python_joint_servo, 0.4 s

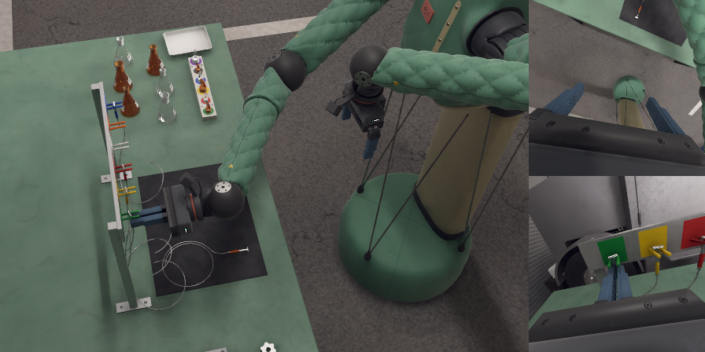R joints 66 -15 -61 51 -31 -64 -102, 1065 308 324, 99 -11 -7, -11 -99 0, 4. L joints -14 127 25 130 122 -73 48, 548 336 462, 0 0 -100, 0 -100 0, 110. Torso joints 784. Camera 1118 1197 1631, -23 -56 -80, -94 34 3
right.servo_j([1.157, -0.262, -1.068, 0.882, -0.547, -1.110, -1.779])
right.gripper.move(0.004)
left.servo_j([-0.248, 2.216, 0.444, 2.263, 2.135, -1.278, 0.836])
left.gripper.move(0.110)
torso.move(0.784)

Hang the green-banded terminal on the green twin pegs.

right.servo_j([1.156, -0.263, -1.068, 0.878, -0.549, -1.107, -1.777])
right.gripper.move(0.028)
